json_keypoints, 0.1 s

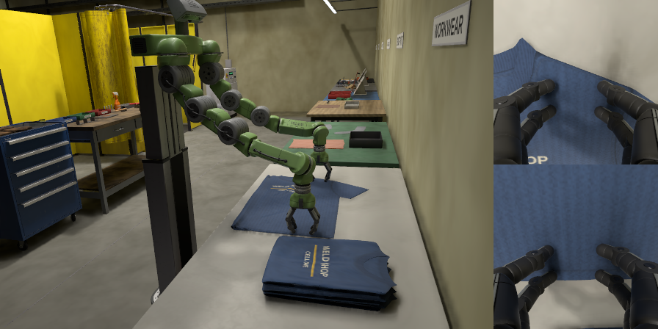R 618 -342 816, 0 0 -100, 100 0 0, 50, tips 18 -33 147, 18 33 146, -18 33 146, -18 -33 147. L 619 259 816, 1 0 -100, 100 0 1, 50, tips 18 33 147, 18 -33 147, -18 -33 147, -18 33 147. Base. Camera 805 -1618 1448, -28 92 -28, 96 28 -5
{"right": {"points": [618.1, -342.3, 936.5, 583.5, -342.4, 816.3, 653.5, -342.3, 816.6], "thumb": [18.2, -33.3, 146.5], "index": [18.4, 32.7, 146.5], "middle": [-18.4, 32.6, 146.5], "ring": [-18.4, -32.8, 146.7]}, "left": {"points": [618.1, 259.1, 936.5, 653.8, 259.0, 816.7, 583.7, 258.9, 816.3], "thumb": [18.3, 33.1, 146.6], "index": [18.4, -32.9, 146.7], "middle": [-18.4, -32.9, 146.7], "ring": [-18.4, 33.1, 146.6]}, "base": [0.0, 0.0, 0.000]}

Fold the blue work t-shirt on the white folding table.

{"right": {"points": [616.4, -342.3, 933.7, 585.9, -342.0, 813.7, 647.0, -341.9, 813.7], "thumb": [18.2, -28.3, 146.5], "index": [18.4, 27.7, 146.5], "middle": [-18.4, 28.5, 146.5], "ring": [-18.4, -27.8, 146.7]}, "left": {"points": [616.2, 259.3, 932.4, 647.7, 259.2, 812.7, 586.5, 259.1, 812.2], "thumb": [18.3, 28.1, 146.6], "index": [18.4, -27.9, 146.7], "middle": [-18.4, -28.0, 146.7], "ring": [-18.4, 28.1, 146.6]}}
